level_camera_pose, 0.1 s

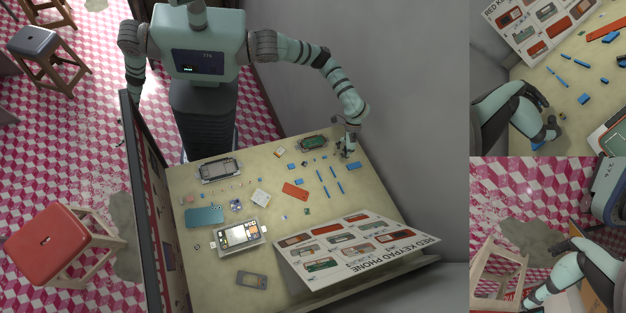R -592 1291 624, -54 27 -80, 50 87 -5, 81, tips 13 -10 103, 18 89 104, 3 90 105. L 516 908 453, -13 99 -4, -26 0 96, 10, tips 14 -23 90, 15 -54 91, 5 -36 62. Base. Camera 1759, 5 91 42, 100 -6 0
R352823406446527420550587495081t500500500i500500500m500500500 L629727363487599496474500596010t500500500i500500500m500500500 B500500500

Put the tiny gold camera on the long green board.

L629727363487599496474500596008t500499500i500500499m500499501
